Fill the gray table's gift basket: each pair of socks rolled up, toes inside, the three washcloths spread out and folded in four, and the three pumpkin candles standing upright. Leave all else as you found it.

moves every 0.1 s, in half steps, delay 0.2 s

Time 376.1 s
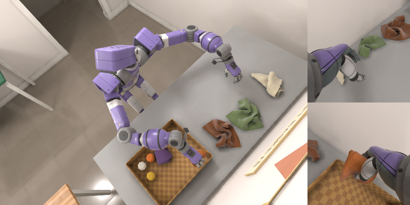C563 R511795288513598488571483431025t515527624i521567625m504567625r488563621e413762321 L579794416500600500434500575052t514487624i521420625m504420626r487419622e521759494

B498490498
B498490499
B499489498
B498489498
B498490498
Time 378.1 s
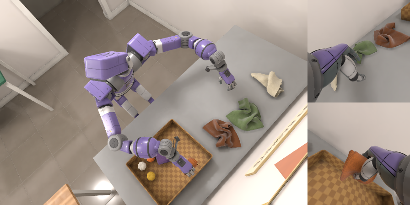C563 R497795277512599488570483430025t515527624i521567625m504567625r488563621e400762312 L568794403500600500436500577052t514487624i521420625m504420626r487419622e511759483

B499492499
B499490498
B498490498
B498490498
B498490498
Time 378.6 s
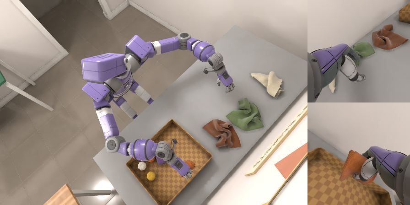C563 R493795273512598488569483430025t515527624i521567625m504567625r488563621e397762309 L564794400500600500436500577052t514487624i521420625m504420626r487419622e509759479

B498489498
B498489498
B499490498
B499490498
B499491499
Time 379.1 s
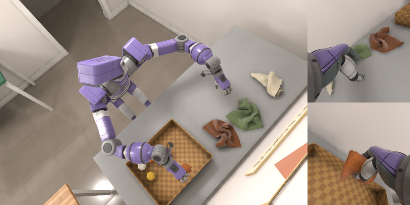C563 R487795269512598488569483429025t515527624i521567625m504567625r488563621e391762305 L560794395500600500437500577052t514487624i521420625m504420626r487419622e504759475

B499492499
B499493499
B499494499
B499495499
B499496499
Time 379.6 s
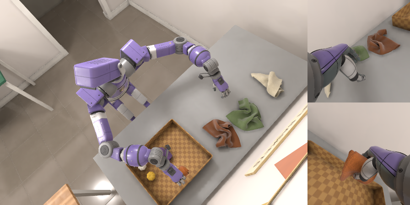C563 R484795266512598488568483429025t515527624i521567625m504567625r488563621e387762302 L556794391500600500437500578052t514487624i521420625m504420626r487419622e501759472

hold
hold
B500499500
B500497500
B499496499
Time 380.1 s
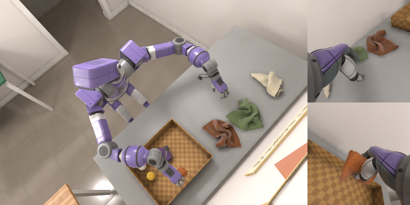C563 R482795265512598488568483429025t515527624i521567625m504567625r488563621e386762301 L555794390500600500437500578052t514487624i521420625m504420626r487419622e500759470

B499494499
B499493499
B499492499
B498491498
B498490498
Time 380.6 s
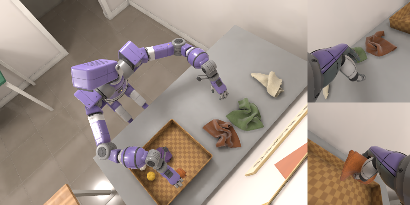C563 R480795263512598488568483429025t515527624i521567625m504567625r488563621e384762300 L553794388500600500437500578052t514487624i521420625m504420626r487419622e498759468

B498490498
B499490498
B499489498
B498489499
B498489499
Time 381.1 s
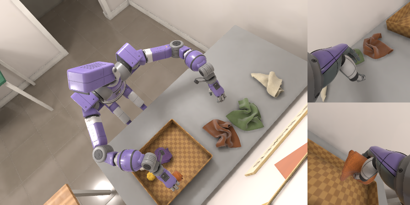C563 R475795259512598488568483428025t515527624i521567625m504567625r488563621e379762297 L549794383500600500438500578052t514487624i521420625m504420626r487419622e495759465

B498490498
B499491498
B499492498
B499493499
B499494499
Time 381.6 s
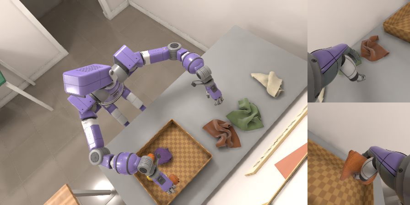C563 R469795255512598488567483428025t515527624i521567625m504567625r488563621e374762293 L544794379500600500438500579052t514487624i521420625m504420626r487419622e491759460

B499496499
B499497499
hold
B500498500
B500497500
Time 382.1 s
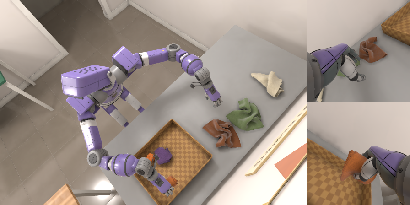C563 R467795253512598488567483428025t515527624i521567625m504567625r488563621e371762292 L542794377500600500439500579052t514487624i521420625m504420626r487419622e489759458

B499494499
B498490498
B498487498
B498486498
B498484497
